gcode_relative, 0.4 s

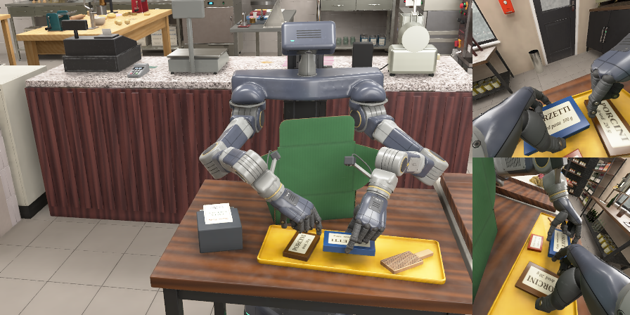R 605 -40 68, -27 10 -96, 35 94 0, 56, tips 15 -2 124, 15 95 125, 6 43 74, -10 40 66, -21 39 59. L 653 80 59, -6 -42 -91, -99 13 0, 48, tips 15 -3 125, 15 -87 125, 6 -44 67, -9 -40 60, -21 -39 54. Base. Camera 1811 -98 775, -92 -8 -38, -8 100 -4

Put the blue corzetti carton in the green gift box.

T1 G91 G1 X0.0 Y0.0 Z0.0 A0.0 B0.0 C0.0 S56.6
T2 G91 G1 X-30.3 Y26.5 Z76.0 A-0.7 B-0.5 C2.8 S32.9
T2 M100 (middle) 0.0 0.0 -3.0
T2 M100 (ring) 0.1 -0.4 -1.3
T2 M100 (little) -0.4 -1.1 -2.1
